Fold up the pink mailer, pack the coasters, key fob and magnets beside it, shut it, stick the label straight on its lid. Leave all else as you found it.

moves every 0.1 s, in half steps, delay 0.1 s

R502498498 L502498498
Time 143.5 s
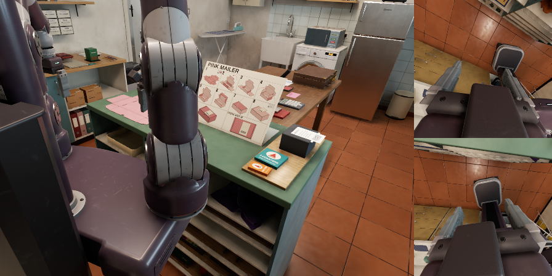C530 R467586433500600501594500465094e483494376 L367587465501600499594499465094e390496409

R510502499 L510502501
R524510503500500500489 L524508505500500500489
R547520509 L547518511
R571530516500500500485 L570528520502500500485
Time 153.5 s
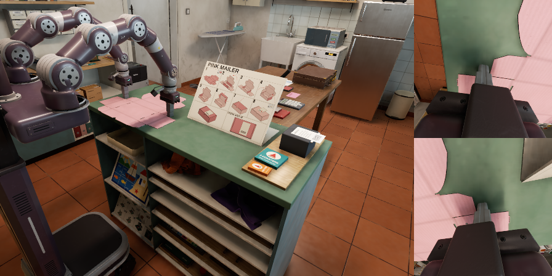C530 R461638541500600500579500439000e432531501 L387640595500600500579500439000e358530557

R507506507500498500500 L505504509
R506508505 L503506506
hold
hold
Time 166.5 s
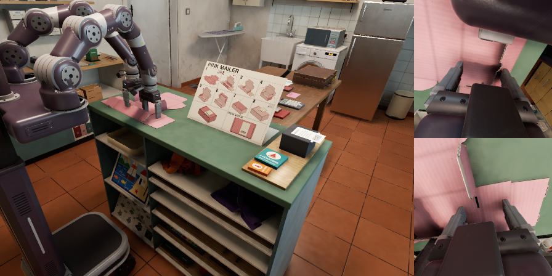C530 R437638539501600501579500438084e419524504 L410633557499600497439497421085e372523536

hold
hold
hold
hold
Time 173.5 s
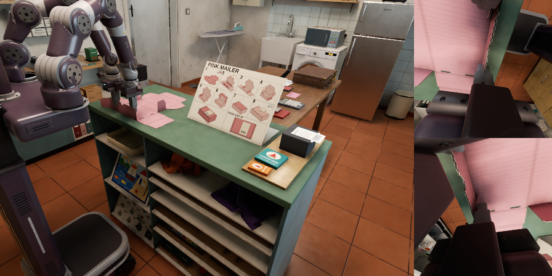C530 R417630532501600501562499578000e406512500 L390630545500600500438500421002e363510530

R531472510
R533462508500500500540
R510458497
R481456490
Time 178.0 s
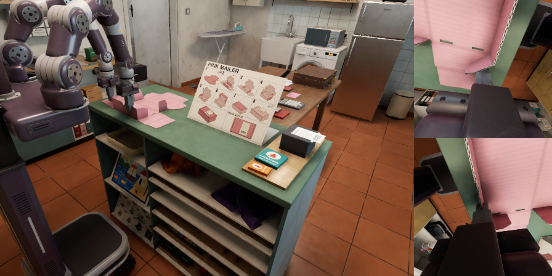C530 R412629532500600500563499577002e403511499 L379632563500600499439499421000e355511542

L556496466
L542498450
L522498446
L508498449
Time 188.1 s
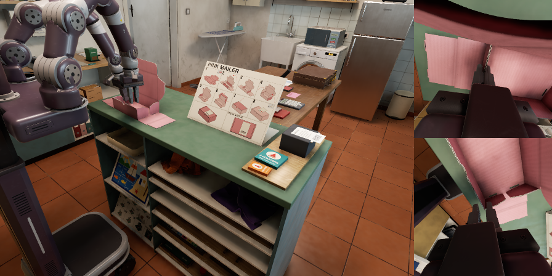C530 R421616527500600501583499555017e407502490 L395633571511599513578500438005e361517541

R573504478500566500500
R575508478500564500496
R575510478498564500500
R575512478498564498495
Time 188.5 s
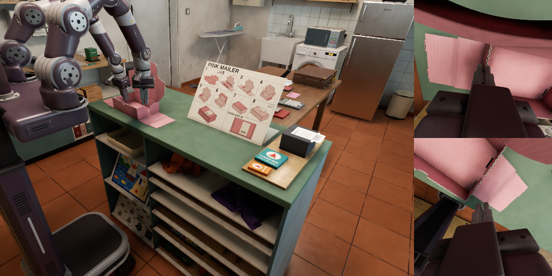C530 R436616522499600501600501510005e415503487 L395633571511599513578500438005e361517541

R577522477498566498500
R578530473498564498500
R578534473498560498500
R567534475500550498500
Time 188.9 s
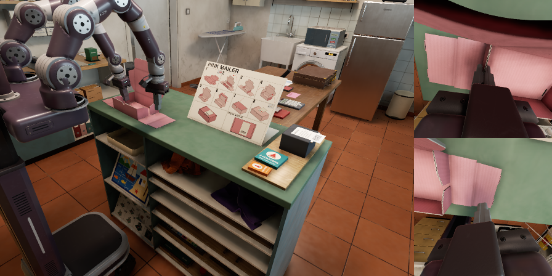C530 R452620516499600500593501463000e426507485 L395633571511599513578500438005e361516541

R548528481500536498500
R529518489500522498500 L500518504
R514508498498510498500
hold
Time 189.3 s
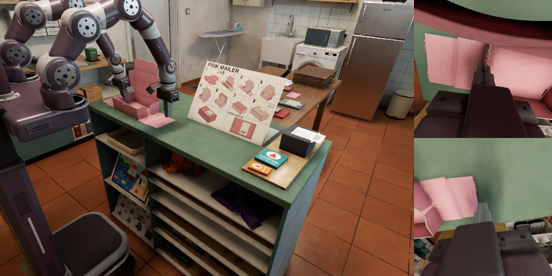C530 R463626512500600501578501438000e433513484 L395633571511599513578500438005e361517541

R500500504500500500500
hold
hold
R500514502 L500518504498500502490
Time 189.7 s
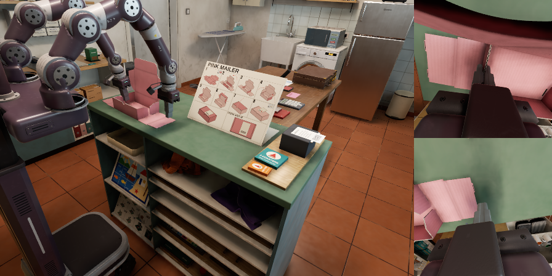C530 R463626512500600501578500437000e434513484 L395633571511599513578500438005e361517541

R498532504500502500500
R498548504
R496554504498502500500
R496544504
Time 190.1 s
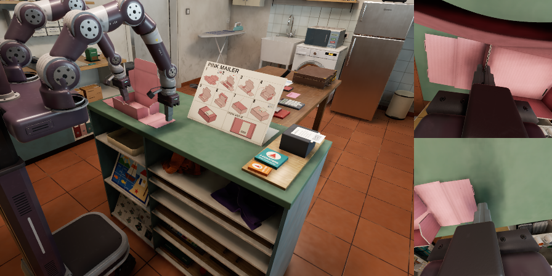C530 R463632512500600500577501436000e435517486 L395633571511599513578500437005e361517541

R495528506
R495514506
R495504507
R493502509 L500518502
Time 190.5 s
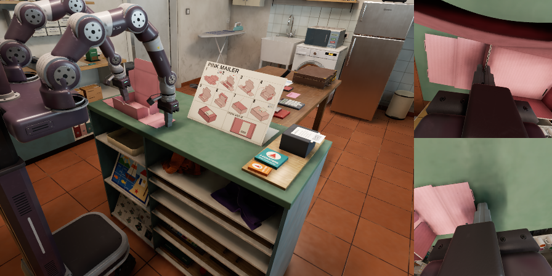C530 R462638512500600500577500436000e437522489 L395633571511599513578500438005e361517541

R491502509
R493498507504500502500
R495492506505500507500
R495482506511500513500
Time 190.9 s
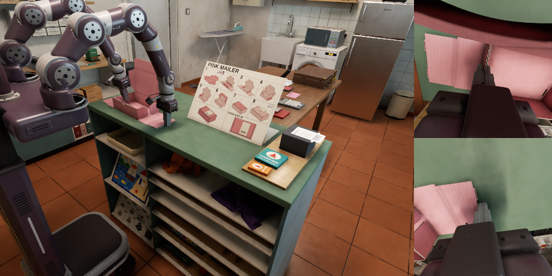C530 R461638513500600501577501436000e436522489 L395633571511599513578500438005e361517541

R495474507516500520500 L498520504
R493470509523500529500 L496522502
R489468511526500533500
R484470516528500533500
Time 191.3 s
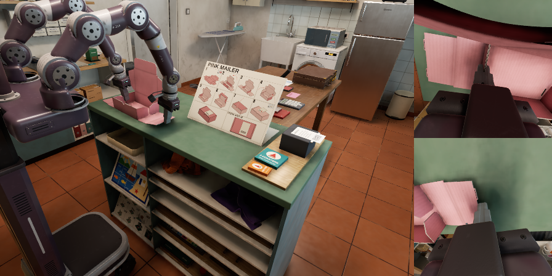C530 R460633514485598512575519437000e439520484 L395633571511599513578500438002e361517541

R477474522528500533500
R473482527527500531500
R471488529521502525500
R473498525512502515500
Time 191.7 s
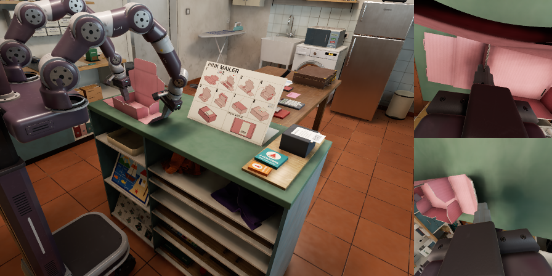C530 R457627517463588531567548444000e444521478 L395633571511598513578500438002e361517541

R478506520505500509500
R485512512501500506500
hold
hold
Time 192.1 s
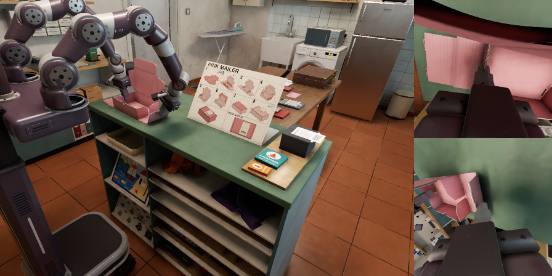C530 R453627521456582537563557447000e445523479 L395633571511598513578500438002e361516541

hold
hold
hold
R493496505500502500500
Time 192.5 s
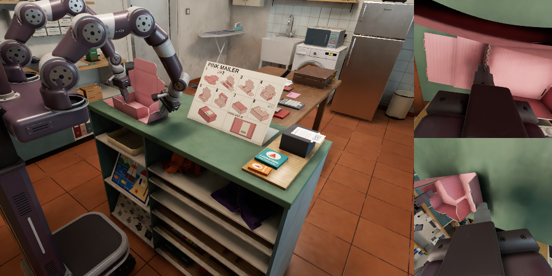C530 R453627521456582537563557447000e445524478 L395633571511598513578500438002e361517541

R489490509500502500523
R484484514500504500500
R478482520500504500536
R471484525
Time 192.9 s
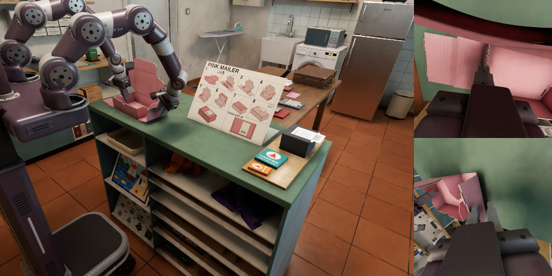C530 R451625522457582538562557446023e444522479 L395633571511598513578500438002e361517541

R468488531500500500505
R464494534500500502500
R464498534
R464500536
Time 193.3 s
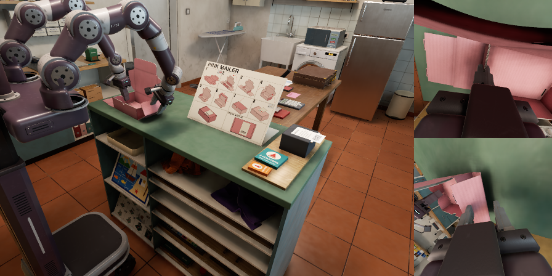C530 R445623527457582539561558446047e439519482 L395633571511598513578500438002e361517541

R462500536
R464500534496500496500
R466500532491500491500
R471502529484500482500
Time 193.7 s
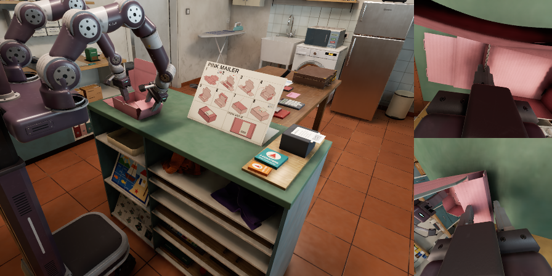C530 R437622534458582538562557445047e434518486 L395633571511598513578500438002e361517541

R475506523477500475500
R482514516471500471500
R491522509470498466503
R498532504470498466500
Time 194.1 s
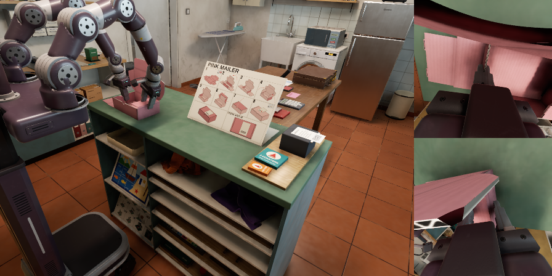C530 R431624539473593524569537438047e424514493 L395633571511598513578500437002e361517541

R500538502471500469492
R504538500477500473500
R508534497484500480484
R509524493489500487500
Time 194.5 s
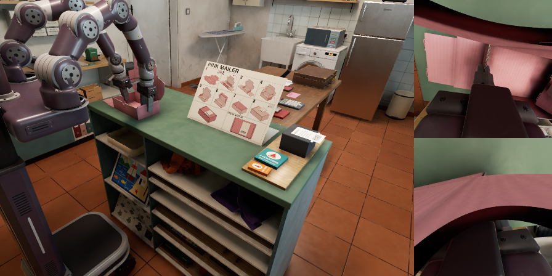C530 R431630539494600505574508433042e417517501 L395633571511598513578500437002e361517541

R507514493493500493490
R507504495496500496492
R507502495496500496490
R509498493493500493500
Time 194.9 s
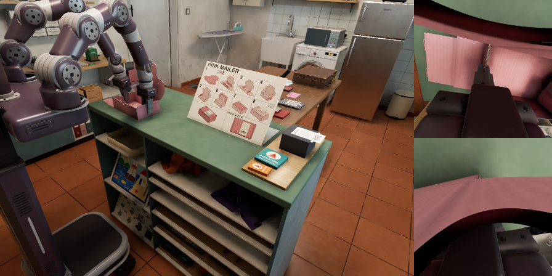C530 R432633538501600500575500434025e416519503 L395633572511598513578500437002e361517541

R509496495491502491490
R509498495491502491500 L496522500
R506500497493502493492
R506500497494502495492
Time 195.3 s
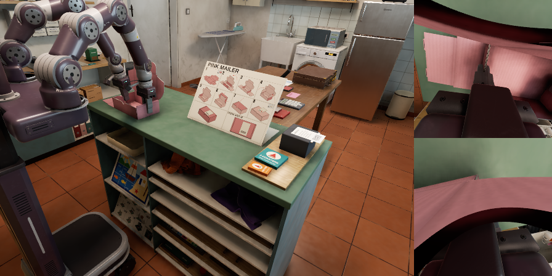C530 R433633537504600497575494434015e415519503 L395633572512598513578499438002e361517541

R506500497494502495493
R506500499494502495493
R504500498496502496493
hold
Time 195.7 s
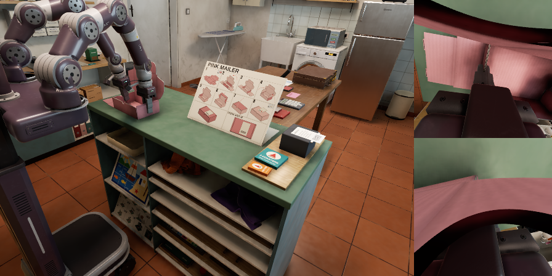C530 R434633537505600496575493434013e415519503 L395633572512598513578499438002e361516541

hold
R504500498
hold
R504502498
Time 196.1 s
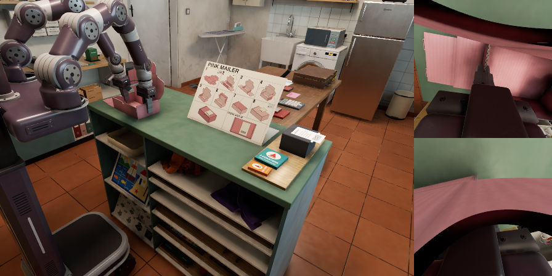C530 R434633537506600495575493434013e415519504 L395633572512598513578499438002e361516541

R504504496
R502506496
R502508496496502498505
R503510494
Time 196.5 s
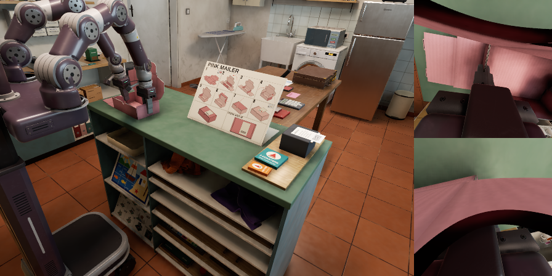C530 R434633537506600496575493434013e415519504 L395633572511598513578499438002e361516541

R501512494496502496507
R501512494
R501514494
hold
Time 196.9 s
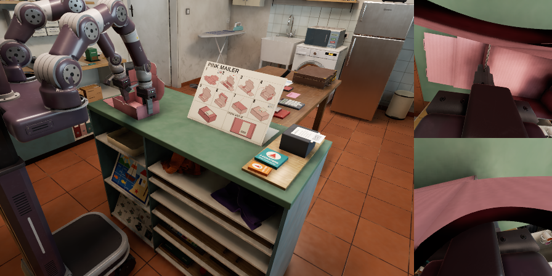C530 R434634537506600496575492434014e415520504 L395633572511598513578500437002e361517541

R501514494496502500500
hold
hold
R502500502500500500500
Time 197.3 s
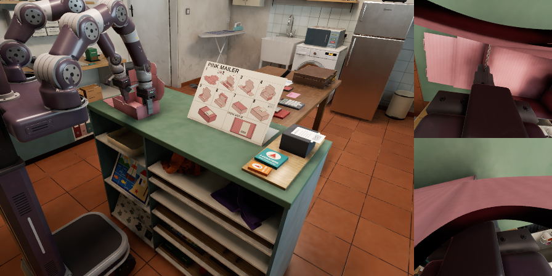C530 R434634537506600496575492434014e415520504 L395633572511598513578500437002e361517541

hold
hold
hold
R500500502500500500500
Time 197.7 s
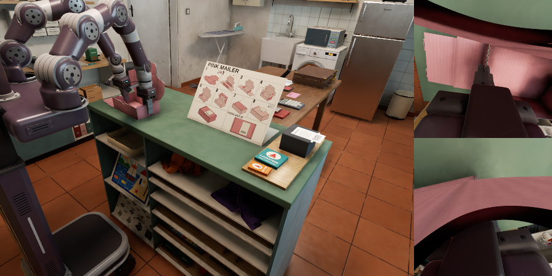C530 R434634537506600496575493435014e415520504 L395633572511598513578500438002e361517541

hold
hold
hold
R500500502498500500510
R500500502498500500505
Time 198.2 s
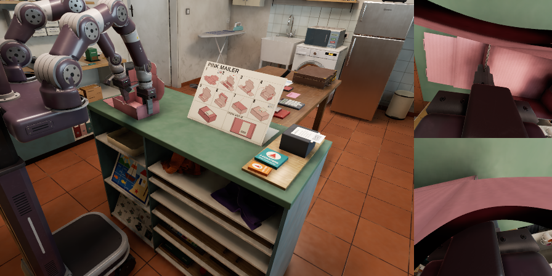C530 R434634537505600497576494435014e415520504 L395633572511598513578500438002e361517541

hold
hold
R502502498500502498500
R499506494500502496500
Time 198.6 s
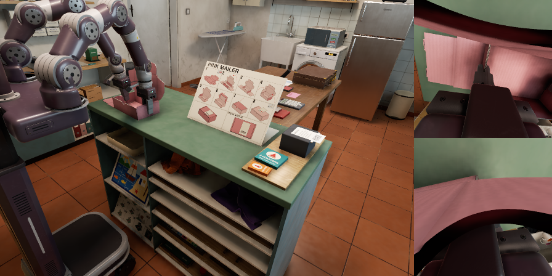C530 R434634537506600496575493435019e415520504 L395633572511599513578500437002e361517541

R495508487501502492500
R490504483507502489500
R486498480514502485500
R482492478518500484500
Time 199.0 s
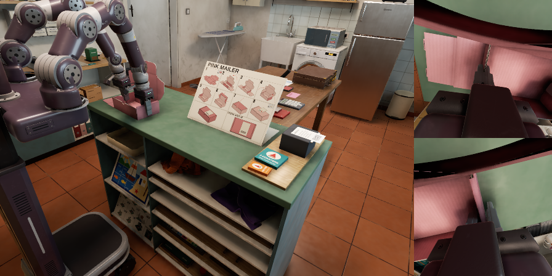C530 R432634535512599501574492433019e413518503 L395633572511599513578500437002e361516541

R480490480518500486500
R484492484513500489500
R489494489509500493492
R495498493504500496500
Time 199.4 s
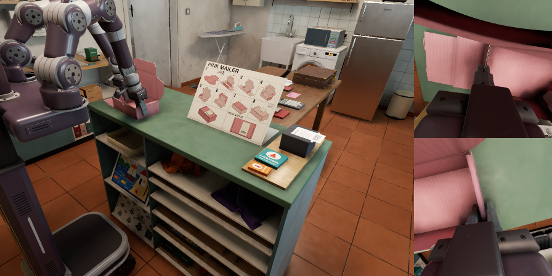C530 R429633532521597513573493432019e407515496 L395633572511599513578500437002e361517541

hold
R500500498498500498500
L496522500498498502522
R500500498498500498496
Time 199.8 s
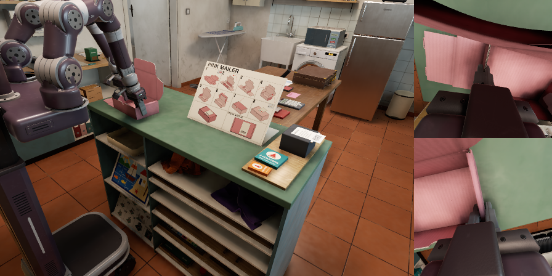C530 R428632531522596516574494432014e406515494 L395633571511599513578499437002e361517541

hold
L496510500500500502500
L496500498
R498500498498502498500 L496488498
